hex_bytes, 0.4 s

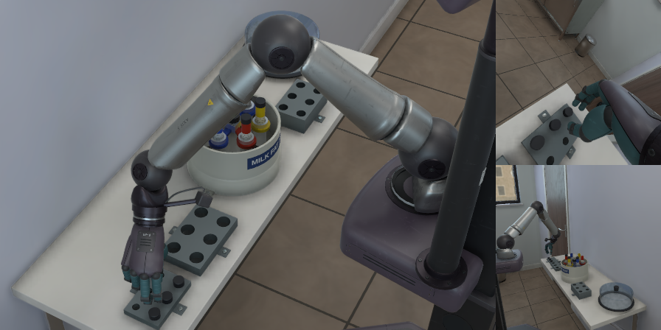R -182 1283 952, -1 100 0, -11 0 -99, 30, tips 15 25 124, 24 69 125, 6 69 125, -10 40 66, -21 39 60. Base. Camera 1365, 0 71 71, 100 0 0

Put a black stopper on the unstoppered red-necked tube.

7E085A88880380C79BB21800800800800800800800800800800800800800800800800800800
